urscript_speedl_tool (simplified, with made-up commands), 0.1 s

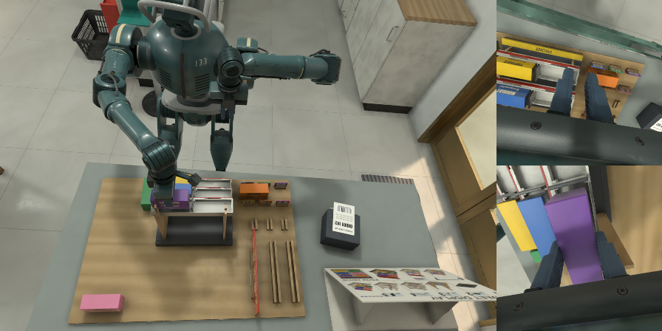R -158 842 425, 0 100 1, 4 1 -100, 38. L 0 765 683, -1 100 1, 100 1 3, 16. Base. Camera 1086, 7 84 54, 100 -9 0

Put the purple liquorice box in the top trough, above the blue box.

right: speedl(in_tool([0.000, -0.002, 0.009, 0.00, 0.00, 0.00]), a=5)
right: rq_move(255)
left: speedl(in_tool([0.000, 0.000, 0.000, 0.00, 0.00, 0.00]), a=5)
left: rq_move(219)
set_base([0.000, 0.000, 0.00])
